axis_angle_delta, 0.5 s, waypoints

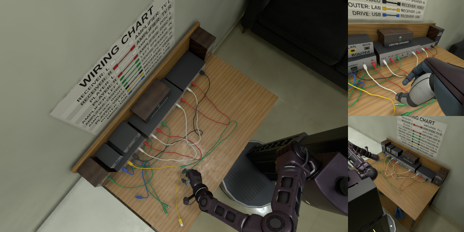R 433 -382 202, 35 -35 -87, -71 -70 0, 9, tips 12 24 105, 13 55 105, 6 37 62, -8 34 56, -18 33 50. Base. Camera 444 -428 1240, -16 -18 -97, -74 67 0

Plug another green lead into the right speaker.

position: 0.0 -0.1 0.0; rotation: 0.78 0.62 0.06 0.1; gripper: 1.0; thumb: 0.0 0.0 0.0; index: 0.0 0.0 0.0; middle: 0.0 -0.1 -0.1; ring: 0.0 0.0 -0.1; little: 0.0 0.0 0.0
base: -8.5 -4.3 9.3
